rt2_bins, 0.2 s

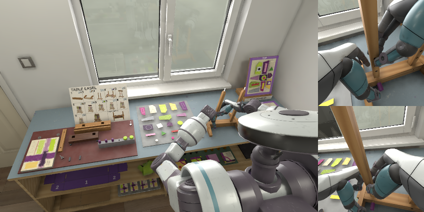R 770 -257 149, 9 64 -76, 99 -13 1, 12, tips 20 41 152, 31 73 155, 6 73 154. L 765 -225 76, -4 -39 -92, -100 8 1, 56, tips 21 -6 153, 21 -110 154, 9 -55 93. Base. Camera -140 383 1112, 73 -16 -67, -19 -98 2

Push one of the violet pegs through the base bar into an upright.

0 128 128 128 128 128 128 255 128 128 128 128 128 128 128 128 128 129 127 126 128 128 128 135 128 128 128 128 128 128 128 128 128 128 128 128
